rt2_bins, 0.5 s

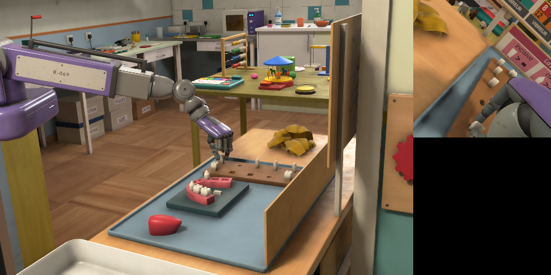R 699 45 42, 0 0 -100, 93 -37 1, 0, tips 15 35 122, 16 61 122, 6 37 86, -8 31 78, -18 32 70. Base. Camera 786 -1348 539, -9 95 -30, 100 8 -5

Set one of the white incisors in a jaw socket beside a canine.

0 128 128 126 128 128 128 255 128 130 128 127 128 129 128 128 128 128 128 128 128 128 128 128 128 128
